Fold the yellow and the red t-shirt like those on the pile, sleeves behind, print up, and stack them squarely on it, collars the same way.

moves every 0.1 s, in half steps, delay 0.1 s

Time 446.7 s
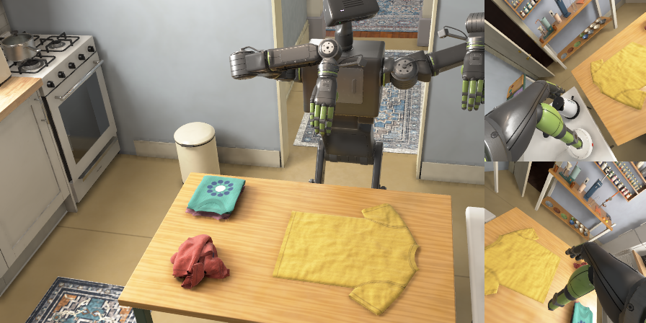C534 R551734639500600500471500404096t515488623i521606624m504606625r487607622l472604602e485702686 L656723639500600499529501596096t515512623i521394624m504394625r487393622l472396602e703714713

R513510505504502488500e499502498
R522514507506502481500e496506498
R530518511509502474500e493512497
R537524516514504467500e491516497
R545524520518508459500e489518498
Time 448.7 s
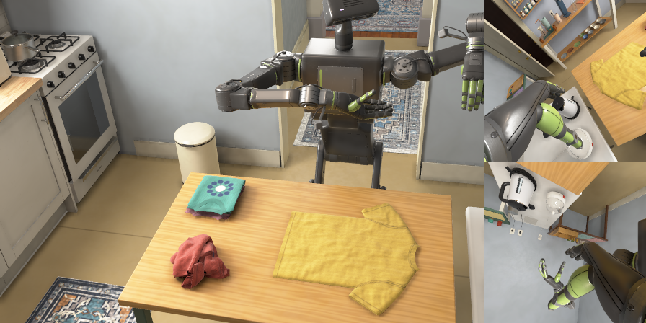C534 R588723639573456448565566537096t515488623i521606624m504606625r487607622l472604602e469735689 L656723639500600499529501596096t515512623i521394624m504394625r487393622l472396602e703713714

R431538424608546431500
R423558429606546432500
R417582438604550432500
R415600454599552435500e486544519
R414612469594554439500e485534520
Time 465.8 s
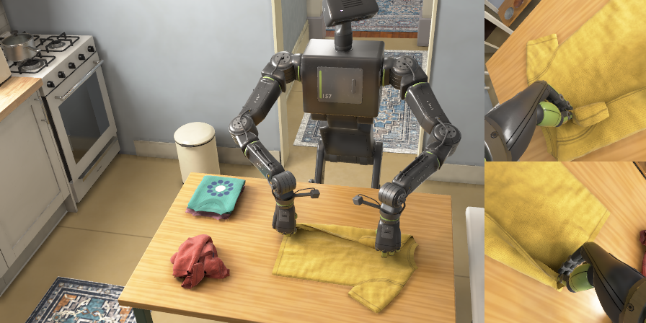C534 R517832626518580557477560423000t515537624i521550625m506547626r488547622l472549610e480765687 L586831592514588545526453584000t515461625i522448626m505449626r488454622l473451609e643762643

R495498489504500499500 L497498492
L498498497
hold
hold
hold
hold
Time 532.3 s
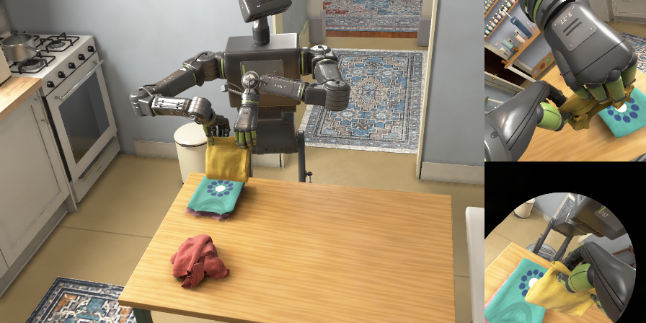C534 R451774689500600500534500594005t520539623i522559626m503557625r487552622l473552609e391739709 L477774679500600499534501594005t515461623i522442626m505442626r488449622l472448609e559732678

B486470510
B489476507
B492483505
B496491503
hold
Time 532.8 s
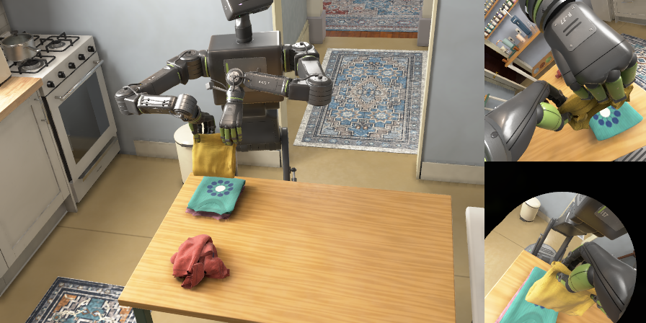C534 R439774695500600500531500595005t520539623i522559626m503557625r487552622l473552609e378739714 L464774687500600499531501595005t515461623i522442626m505442626r488450622l472448609e547732689

hold
hold
hold
hold
hold
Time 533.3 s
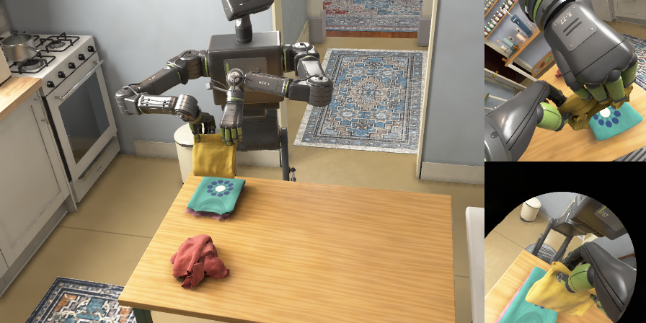C534 R440774695500600500531500595005t520539623i522559626m503557625r487552622l473552609e378739714 L465774686500600500531500595005t515461623i522442626m505442626r488450622l472448609e547732688

hold
hold
hold
L504498502500500500500
R502498503500500500500
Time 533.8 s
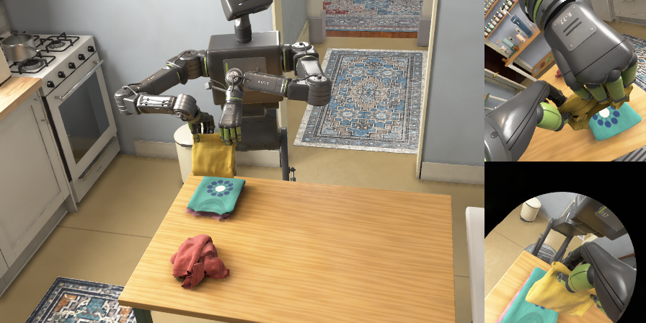C534 R439774695500600500531500595005t520539623i522559626m503557625r487552622l473552609e378739714 L465774687500600500531500595005t515461623i522442626m505442626r488450622l472448609e547732688

hold
R501498502
hold
R506500508 L506500508
R512504525 L514506527
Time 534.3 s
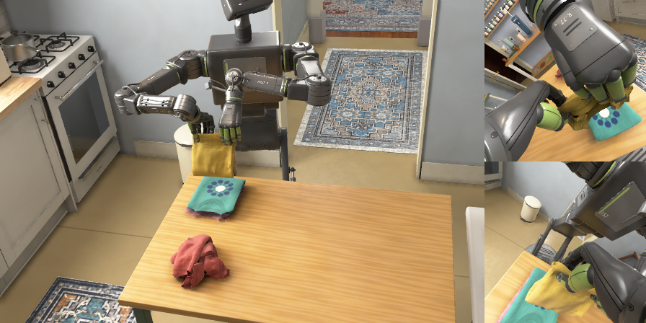C534 R439774695500600501530499595005t520539623i522559626m503557625r487552622l473552609e378740714 L465774687500600499530501595005t515461623i522442626m505442626r488450622l472448609e547732688

R518508541 L519510543500500500500
R519512545 L522512546e503502501
R518514541500500500500 L519514543e501484502
R518516536 L518516536502498499500e503478501
R515518533501498502500 L515518533
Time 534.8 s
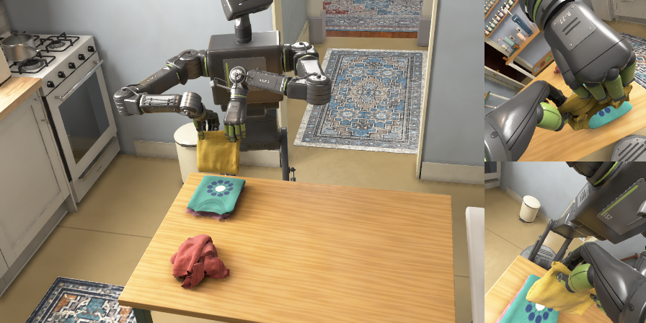C534 R443778705500600500530500595005t520539623i522559626m503557625r487552622l473552609e376741716 L469778697499600499530501595005t515461623i522442626m505442626r488450622l472448609e547732689

R513520530 L513518530
R511522527498500501500 L512520528
R509524523 L511526524
R507528522 L509528520
R507532522e493510507 L508530519
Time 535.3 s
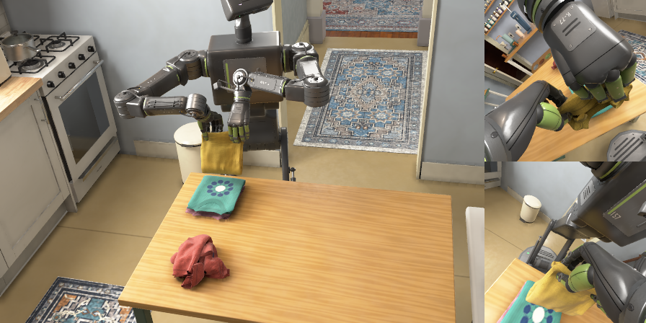C534 R446785712500600500529500596005t520539623i522559626m503557625r487552622l473552609e376746717 L472785705500600500529500596005t515461623i522442626m505442626r488450622l472448609e545734688

R507530517 L507532517
R506526513 L506528513
R503522508 L505522507
R502514499 L502514499
R499510491 L499510488
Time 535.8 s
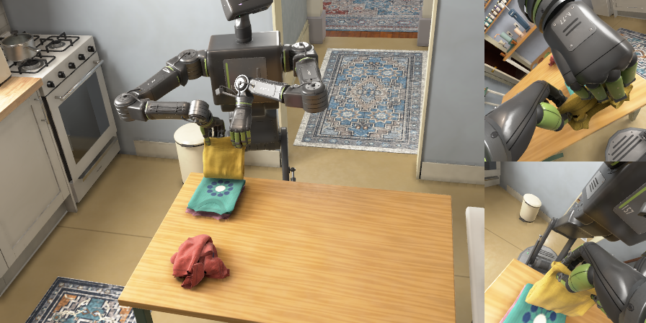C534 R446792715500600500529500596005t520538623i522559626m503557625r487552622l473552609e375748718 L472792707500600500529500596005t515461623i522442626m505442626r488450622l472448609e544738688

R496508481 L496508481
R494506473 L495506475
R491506470 L493506468
R491506470 L494506466e513496501
R493506468 L493506468
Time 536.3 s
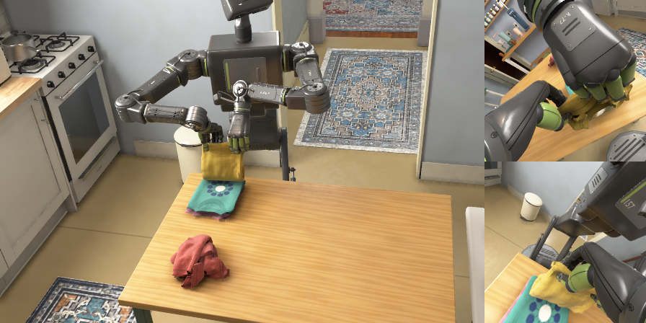C534 R444794708500600500529500596005t520538623i522559626m503557625r487552622l473552609e376749717 L470794700500600500530500596005t515461623i522442626m505442626r488450622l472448609e546739688

R494506470 L494506470
R494508473 L494508470e507518503
R492510474 L494510473
R492512474 L494512473
R495512475 L494512473
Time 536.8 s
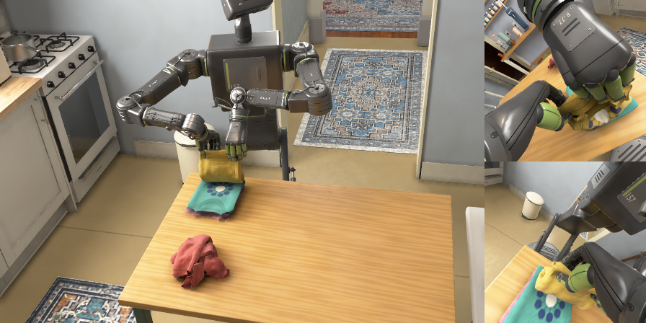C534 R442797699500600500529500596005t520538623i522559626m503557625r487552622l473552609e377750716 L468797692500600500530500596005t515461623i522442626m505442626r488450622l472448609e547741689

R495512475 L496512473
R494514473 L496514473
R493516476 L495516472
R494512480 L496512476
R498506489 L499506488
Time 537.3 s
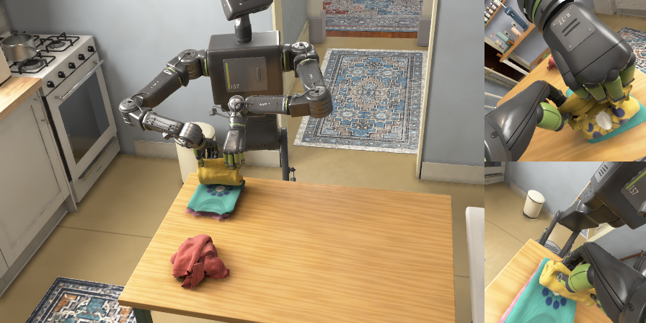C534 R440801692500600500529500596005t520538623i522559626m503557625r487552622l473552609e380751714 L465801684500600500530500596005t515461623i522442626m505442626r488450622l472448609e548744689

hold
hold
hold
hold
hold
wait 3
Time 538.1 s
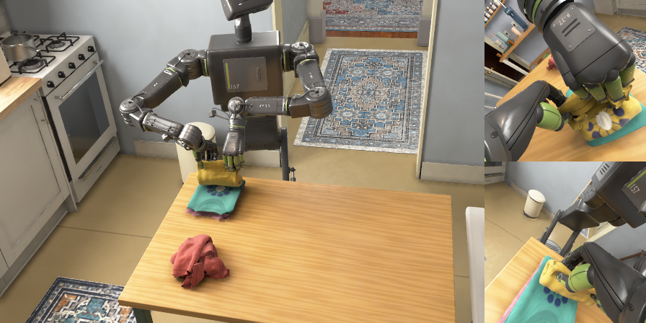C534 R439802691500600500529500596005t520538623i522559626m503557625r487552622l473552609e380752714 L465801683500600500530500596005t515461623i522442626m505442626r488450622l472448609e547744689

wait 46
R499500496 L501502494
R497506488 L498506487
R495512482 L495512479501498502500
R493516476 L495516475
R495518475 L495520472
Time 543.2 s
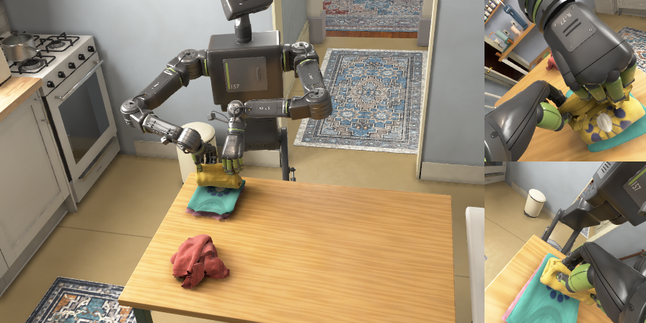C534 R438804688500600500529500596005t520538623i522559626m503557625r487552622l473552609e381752713 L464804680500600500529500596005t515461623i522442626m505442626r488450622l472448609e547745689

R495520475e514498488 L496520473
R494520477e512500489 L496520476e496504501
R494520477 L496522476
R494524477 L496522476
R495524479 L496524476
